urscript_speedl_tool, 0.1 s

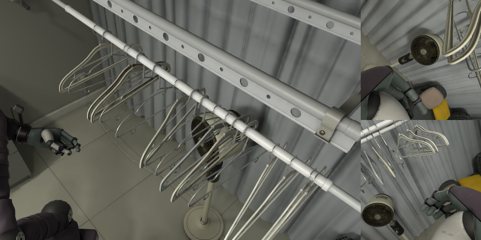R -174 748 271, -1 50 87, 100 5 -1, 114, tips 15 -24 137, 21 109 141, 4 109 141, -13 110 136, -28 111 118. L -323 749 595, 82 11 -56, -43 -52 -74, 9, tips 15 -24 140, 15 -61 141, 7 -35 80, -9 -32 70, -22 -32 62. Camera 1962, 2 71 70, 100 -3 0

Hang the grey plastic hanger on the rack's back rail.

speedl(in_tool([-0.074, 0.000, 0.045, 0.00, 0.00, 0.00]), a=5) # right
rq_move(0) # right
set_thumb([0.000, 0.000, 0.000]) # right
set_index([0.000, 0.000, 0.000]) # right
set_middle([0.000, 0.000, 0.000]) # right
set_ring([0.000, 0.000, 0.000]) # right
set_little([0.000, 0.000, 0.000]) # right
speedl(in_tool([-0.072, -0.044, 0.010, 0.00, 0.00, 0.00]), a=5) # left
rq_move(235) # left
set_thumb([0.000, 0.000, 0.000]) # left
set_index([0.000, 0.000, 0.000]) # left
set_middle([0.000, 0.000, 0.000]) # left
set_ring([0.000, 0.000, 0.000]) # left
set_little([0.000, 0.000, 0.000]) # left
